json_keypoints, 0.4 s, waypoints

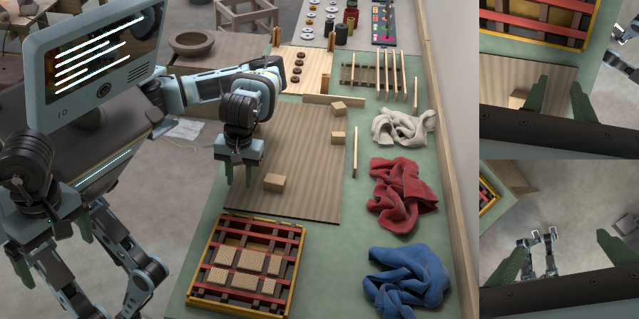R 414 -278 272, 0 0 -100, 0 -100 0, 110. L 424 215 104, 2 0 -100, -94 -35 -1, 36. Base. Camera 999 -546 930, -47 62 -62, 80 60 -1
{"right": {"points": [413.8, -277.8, 392.4, 413.8, -212.6, 272.6, 413.8, -342.6, 272.3]}, "left": {"points": [422.1, 215.0, 224.1, 397.5, 204.6, 103.8, 450.3, 224.5, 104.5]}, "base": [0.0, 0.0, 0.000]}

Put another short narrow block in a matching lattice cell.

{"right": {"points": [413.8, -277.7, 392.5, 413.7, -212.6, 272.5, 413.7, -342.6, 272.4]}, "left": {"points": [353.8, 347.6, 223.4, 327.9, 338.8, 103.2, 381.3, 357.0, 103.6]}, "base": [0.0, 0.1, 0.000]}
